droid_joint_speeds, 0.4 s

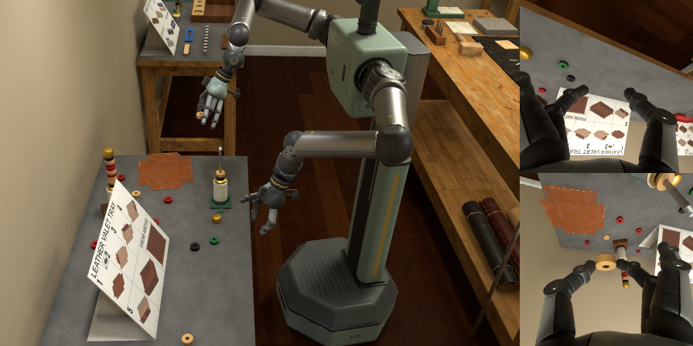R joints 107 29 -102 109 -71 -17 70, 610 -80 324, 51 8 -86, -15 99 0, 28, tips 0 -25 145, 23 80 145, 0 21 146, -23 88 141. L joints 104 76 -121 122 -58 -25 49, 494 392 182, 39 7 -92, -16 99 1, 53, tips 0 36 145, 23 -102 129, 0 -35 147, -23 -102 129. Torso joints 811. Base. Camera 799 1618 1291, -19 -79 -59, -98 21 4

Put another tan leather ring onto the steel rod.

[0.00, 0.02, 0.00, 0.01, 0.00, 0.00, -0.01, 0.89, 0.000, 0.000, 0.000, 0.000, 0.000, 0.000, 0.000, 0.000, 0.000, 0.000, 0.000, 0.000, 0.00, -0.01, 0.00, 0.02, -0.02, -0.01, 0.03, 0.57, 0.000, 0.000, 0.000, 0.000, 0.000, 0.000, 0.000, 0.000, 0.000, 0.000, 0.000, 0.000, 0.000, -0.004, -0.022, 0.051]
